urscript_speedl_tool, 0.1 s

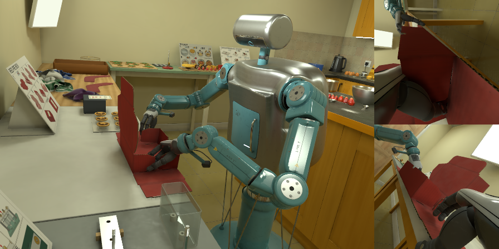R -136 451 1167, -11 82 -57, -17 -58 -80, 58, tips 20 8 124, 21 81 125, 4 81 125. L -83 439 848, -69 66 -31, 42 1 -91, 0, tips 14 -36 125, 21 -48 124, 5 -50 124. Base. Camera 458, 3 31 95, 100 -10 0

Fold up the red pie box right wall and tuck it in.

speedl(in_tool([0.000, 0.000, 0.000, 0.00, 0.00, 0.00]), a=5) # right
rq_move(141) # right
set_thumb([-0.018, 0.006, 0.000]) # right
set_index([0.000, 0.000, 0.000]) # right
set_middle([0.000, 0.000, 0.000]) # right
speedl(in_tool([0.000, 0.000, 0.000, 0.00, 0.00, 0.00]), a=5) # left
rq_move(255) # left
set_thumb([0.000, 0.000, 0.000]) # left
set_index([0.000, 0.000, 0.000]) # left
set_middle([0.000, 0.000, 0.000]) # left
set_base([0.000, 0.000, 0.00])
